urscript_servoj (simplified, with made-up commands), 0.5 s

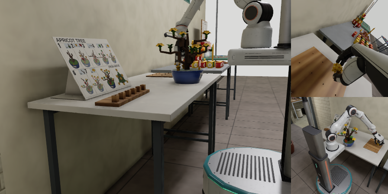R joints 31 39 98 -70 32 93, 609 -414 832, 7 1 -100, 20 -98 0, 44, tips 21 32 176, 34 98 178, 9 97 177, -14 57 84, -30 58 75. Torso joints 526. Base. Camera 70 1471 945, 39 -90 -19, -92 -39 -2
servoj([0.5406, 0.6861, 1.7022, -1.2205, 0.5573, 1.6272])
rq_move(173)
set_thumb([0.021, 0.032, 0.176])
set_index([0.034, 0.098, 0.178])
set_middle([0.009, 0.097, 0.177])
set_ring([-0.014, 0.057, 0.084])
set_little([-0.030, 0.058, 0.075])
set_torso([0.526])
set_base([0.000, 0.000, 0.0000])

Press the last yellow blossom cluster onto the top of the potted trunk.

servoj([0.4449, 0.4081, 1.8629, -1.0873, 0.7079, 1.4585])
rq_move(200)
set_thumb([0.024, 0.060, 0.169])
set_index([0.032, 0.082, 0.174])
set_middle([0.009, 0.086, 0.174])
set_ring([-0.015, 0.059, 0.080])
set_little([-0.030, 0.059, 0.072])
